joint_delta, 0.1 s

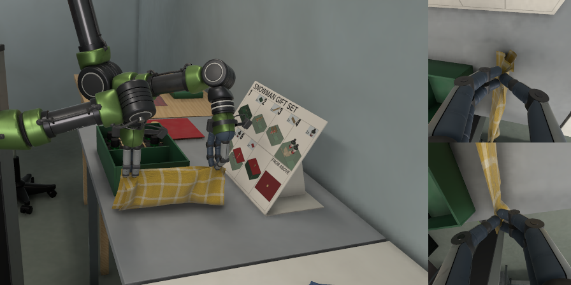R joints -29 -3 109 49 -101 103, 345 39 127, -8 11 -99, 48 -87 -13, 0, tips 0 -8 146, 12 4 147, -12 4 147. L joints -1 8 99 25 -86 131, 533 179 127, -8 11 -99, 59 -80 -14, 0, tips 0 8 145, 12 -5 147, -12 -5 147. Torso joints 697. Base. Camera 785 -926 636, -22 90 -37, 96 26 8

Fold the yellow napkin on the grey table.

R614518412560458393500t500523487i500482491m500483491 L429569368433547544500t500478489i500516492m500517491 B500500500
